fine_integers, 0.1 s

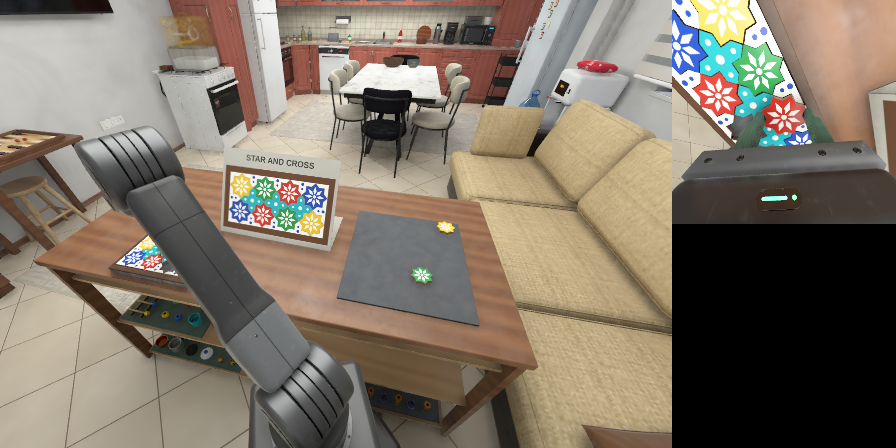R 598 341 45, 0 -1 -100, 68 -73 1, 58. Base. Camera -85 -16 633, 75 -16 -64, -21 -98 0
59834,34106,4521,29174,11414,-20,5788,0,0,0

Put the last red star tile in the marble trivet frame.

59893,34087,4315,29178,11412,-5,4790,0,-5,1
